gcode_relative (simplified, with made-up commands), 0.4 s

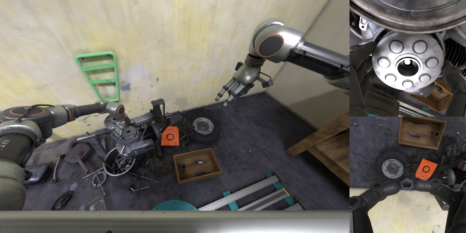R 542 -279 777, 0 0 -100, -43 90 0, 18, tips 0 -20 129, 23 90 138, 0 16 131, -23 90 138. L 610 341 397, 0 0 -100, 76 -65 0, 101, tips 0 60 146, 23 -53 147, 0 -58 147, -23 -55 147. Base. Head 0 49. Camera 129 0 1112, 66 0 -75, 0 -100 0

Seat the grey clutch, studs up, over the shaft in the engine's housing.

T1 G91 G1 X0.0 Y0.0 Z0.0 A0.0 B0.0 C0.0 S2.9
T2 G91 G1 X-3.4 Y-1.6 Z-1.0 A3.4 B-2.3 C-0.1 S85.8
